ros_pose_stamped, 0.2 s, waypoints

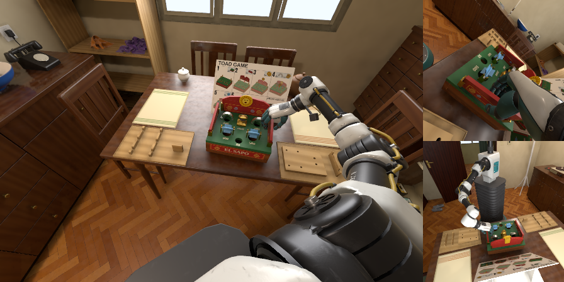R 409 -567 133, 8 1 -100, 59 80 5, 29, tips 15 25 124, 21 69 126, 4 69 125, -13 69 122, -28 72 109. Base. Head -30 48. Camera 76 -46 684, 55 -33 -77, -50 -87 1
pose: {position: {x: 0.4088, y: -0.5673, z: 0.1326}, orientation: {x: 0.313, y: 0.949, z: 0.016, w: 0.039}}
gripper: {position: 0.0295}
thumb: {thumb_x: 0.0148, thumb_y: 0.0249, thumb_z: 0.1245}
index: {index_x: 0.0210, index_y: 0.0695, index_z: 0.1257}
middle: {middle_x: 0.0042, middle_y: 0.0693, middle_z: 0.1254}
ring: {ring_x: -0.0127, ring_y: 0.0695, ring_z: 0.1216}
little: {little_x: -0.0278, little_y: 0.0716, little_z: 0.1093}
base: {forward: 0.0000, left: 0.0000, turn_left: 0.000}
head: {pan: -0.523, tilt: 0.840}

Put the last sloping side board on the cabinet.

pose: {position: {x: 0.4097, y: -0.5675, z: 0.1605}, orientation: {x: 0.313, y: 0.949, z: 0.015, w: 0.039}}
gripper: {position: 0.0679}
thumb: {thumb_x: 0.0148, thumb_y: 0.0038, thumb_z: 0.1244}
index: {index_x: 0.0209, index_y: 0.0892, index_z: 0.1255}
middle: {middle_x: 0.0042, middle_y: 0.0846, middle_z: 0.1262}
ring: {ring_x: -0.0128, ring_y: 0.0898, ring_z: 0.1214}
little: {little_x: -0.0278, little_y: 0.0916, little_z: 0.1083}
head: {pan: -0.521, tilt: 0.840}
